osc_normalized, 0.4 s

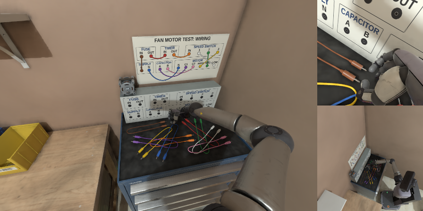R 536 -382 1005, 12 43 -89, 96 -27 0, 10, tips 14 23 90, 14 55 91, 5 37 62, -8 34 55. Base. Head -32 37. Camera 125 -48 1530, 68 -41 -61, -52 -85 0

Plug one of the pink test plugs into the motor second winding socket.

[0.017, 0.048, -0.025, 0.001, -0.001, -0.013, 0.72, 0.000, 0.000, 0.000, 0.000, 0.000, 0.000, 0.000, 0.000, 0.000, 0.000, 0.000, 0.000, 0.000, 0.000, 0.000, 0.000, 0.000]
